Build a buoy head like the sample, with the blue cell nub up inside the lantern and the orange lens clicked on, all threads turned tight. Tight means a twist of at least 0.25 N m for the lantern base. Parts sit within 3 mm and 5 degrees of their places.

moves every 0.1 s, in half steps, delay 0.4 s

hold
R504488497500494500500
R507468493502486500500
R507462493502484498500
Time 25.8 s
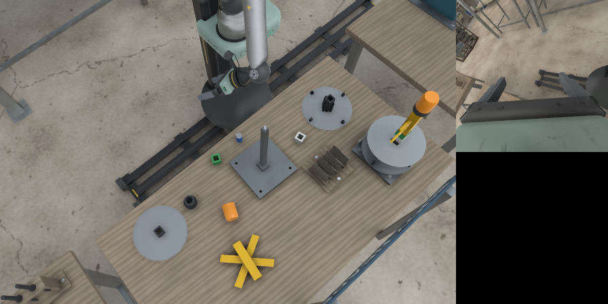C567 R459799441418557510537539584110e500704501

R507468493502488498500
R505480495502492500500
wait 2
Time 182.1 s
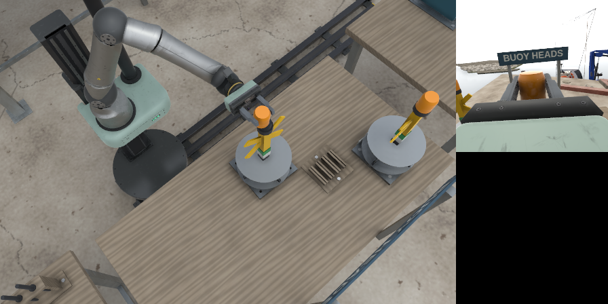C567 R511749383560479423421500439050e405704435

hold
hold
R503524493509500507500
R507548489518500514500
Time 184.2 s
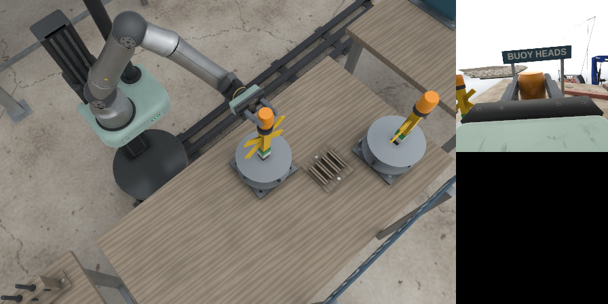C567 R513760387560474424421500438050e415710436

R502526500
R500518500
R500518500
R500524500
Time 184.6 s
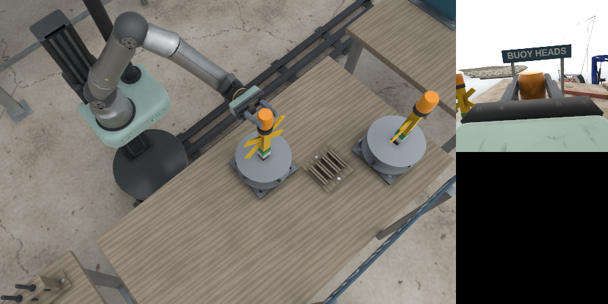C567 R513763387560474424421500438050e416711436

hold
hold
R504528497
R504532497
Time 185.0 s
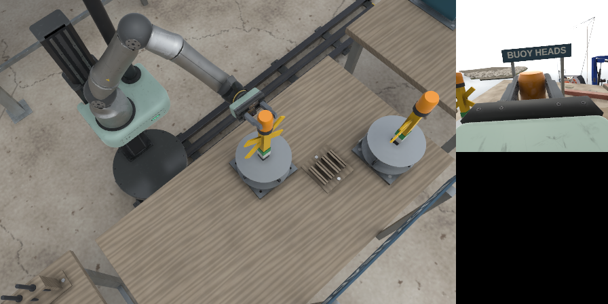C567 R513764387559472424421501438050e419712435

hold
hold
R504516499
R504504499
R504498499
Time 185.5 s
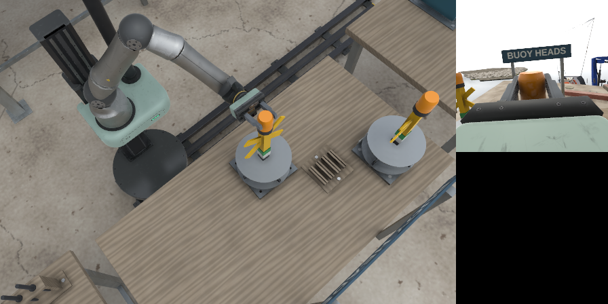C567 R513765387559471424421501438050e420713435

R504496499
hold
hold
R502498500
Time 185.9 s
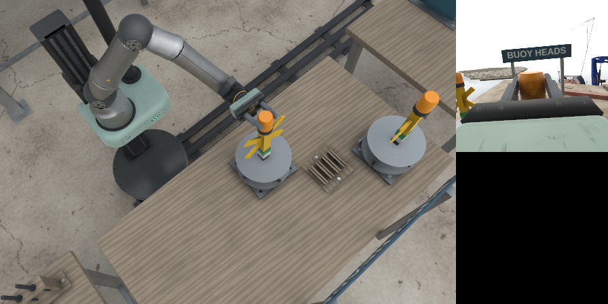C567 R513765387559472424421500438050e419713435

R500500500502500502524
hold
hold
hold
hold
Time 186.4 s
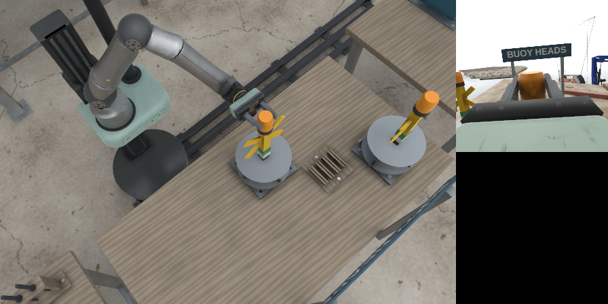C567 R513765387559473424421500438050e419712435

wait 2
R480510527
R457520555
R451520566
R452520563e490496530
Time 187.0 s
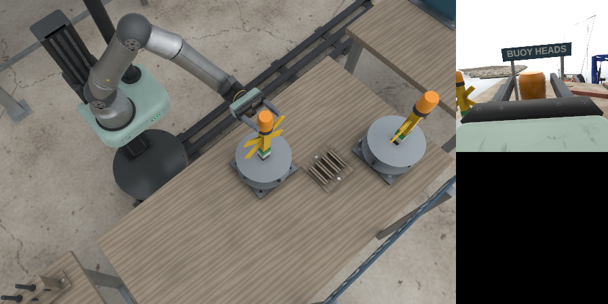C567 R513765387560474424421500438074e418712435

R452522563
R456520559
R473512534
hold
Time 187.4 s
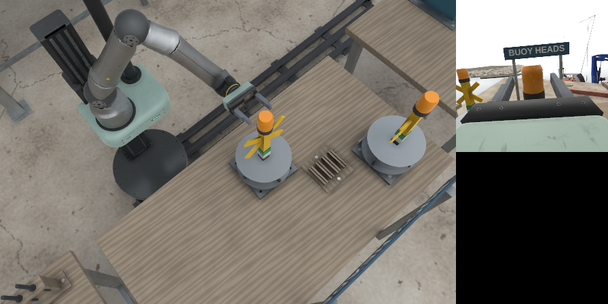C567 R506768396560474424422500438074e416711438

hold
hold
R500500500
hold
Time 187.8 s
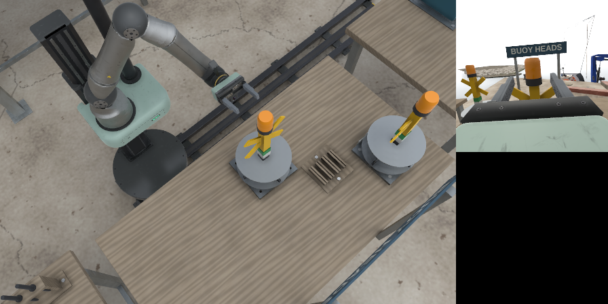C567 R497772408560474424422500438074e415710443

hold
hold
hold
hold
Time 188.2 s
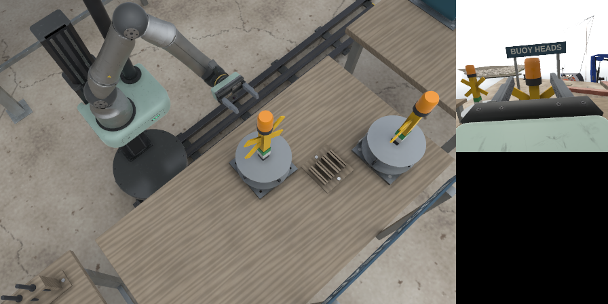C567 R497772408560474424421500438074e415710443

hold
hold
hold
hold
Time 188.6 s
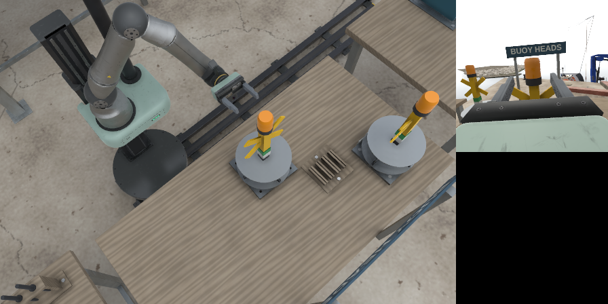C567 R497772408560474424421500438074e415710443

done
